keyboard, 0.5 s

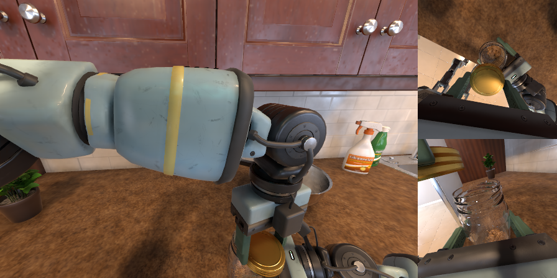R 75 381 225, -97 21 15, 15 -1 99, 81. L 94 266 183, 0 100 -1, 93 1 36, 72. Camera 1344, 0 34 94, 100 0 0

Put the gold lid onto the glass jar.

R> x10 L> a3 f1 w10 x10
